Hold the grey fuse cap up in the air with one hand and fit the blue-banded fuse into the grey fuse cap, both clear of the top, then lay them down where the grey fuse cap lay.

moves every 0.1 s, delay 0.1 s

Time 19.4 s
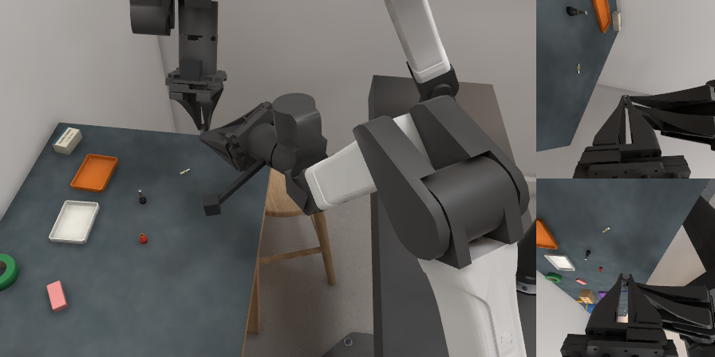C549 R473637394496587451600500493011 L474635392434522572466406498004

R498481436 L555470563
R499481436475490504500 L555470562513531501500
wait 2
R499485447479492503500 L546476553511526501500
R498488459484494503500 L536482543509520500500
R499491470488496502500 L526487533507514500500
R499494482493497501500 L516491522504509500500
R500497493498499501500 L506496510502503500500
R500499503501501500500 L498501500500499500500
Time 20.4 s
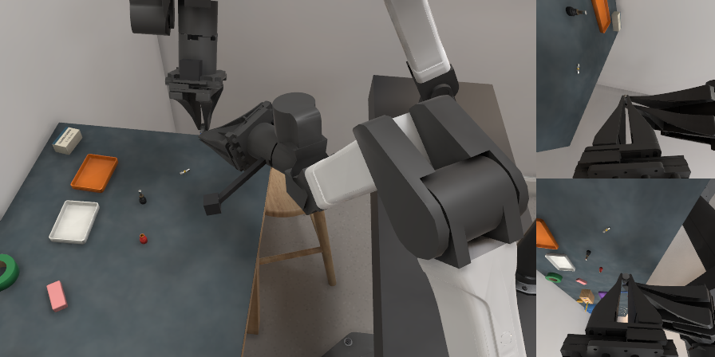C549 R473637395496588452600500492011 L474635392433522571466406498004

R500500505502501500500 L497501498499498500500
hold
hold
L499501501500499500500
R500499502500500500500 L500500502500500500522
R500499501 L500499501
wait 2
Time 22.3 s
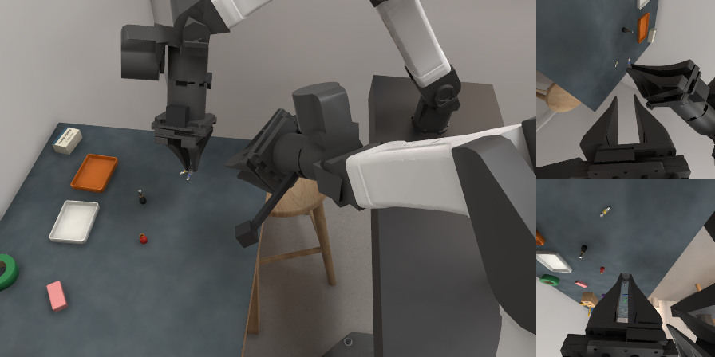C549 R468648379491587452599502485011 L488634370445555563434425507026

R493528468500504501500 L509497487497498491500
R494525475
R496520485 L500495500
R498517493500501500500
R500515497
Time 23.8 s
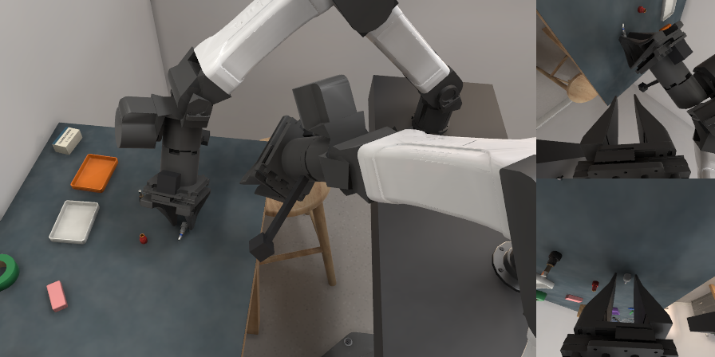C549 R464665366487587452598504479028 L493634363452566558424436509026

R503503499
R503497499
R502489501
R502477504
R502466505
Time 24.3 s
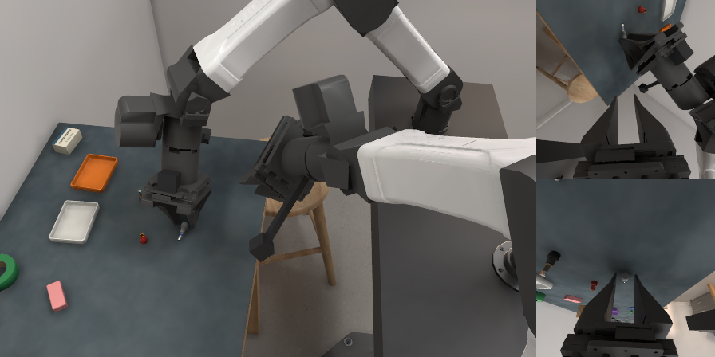C549 R465663366488587452598502479028 L493634363452566558424436509026

R501456514499500502500
R501453522
R502460523
R502470518
R502483510
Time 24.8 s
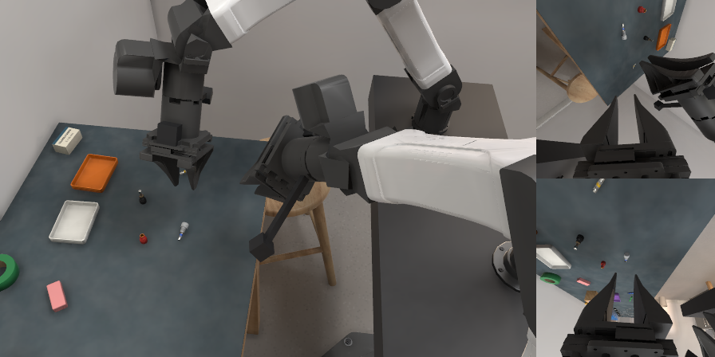C549 R466646374487587452598503479028 L493634363452566558424436509026

hold
hold
hold
hold
hold
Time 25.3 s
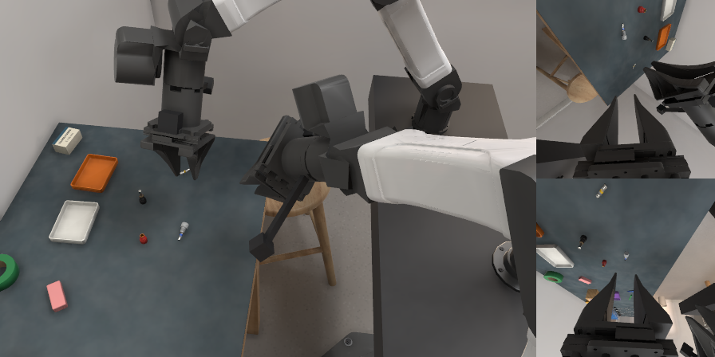C549 R467644376488587452598502479028 L493634363452566558424436509026

hold
hold
hold
hold
hold
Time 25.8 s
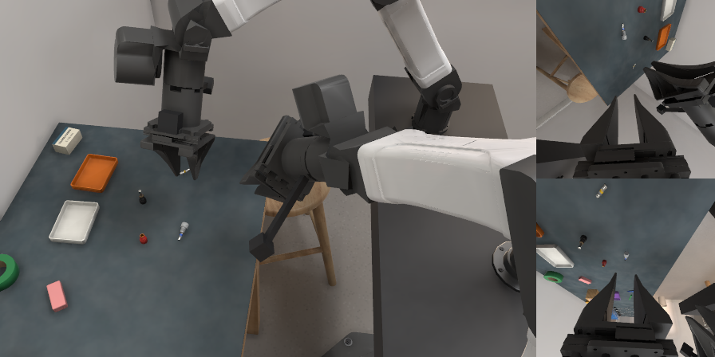C549 R467644376488587452598502479028 L493634363452566558424436509026

done
